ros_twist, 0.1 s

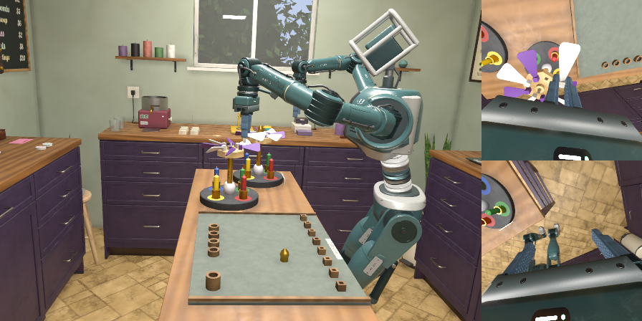R 383 -291 1140, 0 0 -100, 0 -100 0, 110. L 479 329 1136, 1 3 -100, 11 99 3, 11. Base. Camera 189 1582 1368, 23 -94 -24, -97 -24 4

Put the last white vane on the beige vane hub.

right_twist: {linear: {x: 0.000, y: 0.000, z: 0.000}, angular: {x: 0.00, y: 0.00, z: 0.00}}
right_gripper: {position: 0.110}
left_twist: {linear: {x: 0.078, y: -0.091, z: 0.015}, angular: {x: -0.03, y: 0.01, z: -0.96}}
left_gripper: {position: 0.000}
cmd_vel: {linear: {x: 0.000, y: 0.000}, angular: {z: 0.00}}
